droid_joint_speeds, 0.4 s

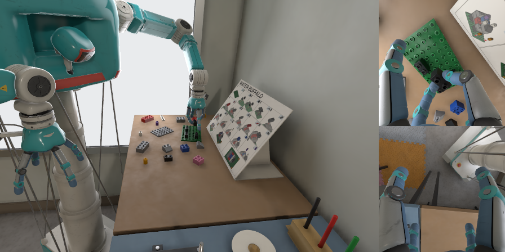R joints 54 55 -80 135 60 -82 1, 272 -201 146, 0 1 -100, 0 100 1, 126, tips 0 -73 123, 72 0 123, 0 72 123, -72 0 123. L joints 41 78 -78 108 70 -55 -96, 339 425 68, 0 -1 -100, 76 65 0, 8, tips 0 10 122, 75 0 122, 0 -12 123, -85 0 118. Torso joints 559. Base. Camera 738 -415 478, -41 81 -42, 88 48 6

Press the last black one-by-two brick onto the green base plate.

[0.00, 0.00, 0.00, 0.00, 0.00, 0.00, 0.00, 0.00, 0.000, 0.000, 0.000, 0.000, 0.000, 0.000, 0.000, 0.000, 0.000, 0.000, 0.000, 0.000, -0.06, -0.05, -0.06, -0.22, 0.05, 0.17, -0.65, 1.00, 0.000, 0.000, 0.000, 0.000, 0.000, 0.000, 0.000, 0.000, 0.000, 0.000, 0.000, 0.000, 0.000, 0.000, 0.000, 0.000]
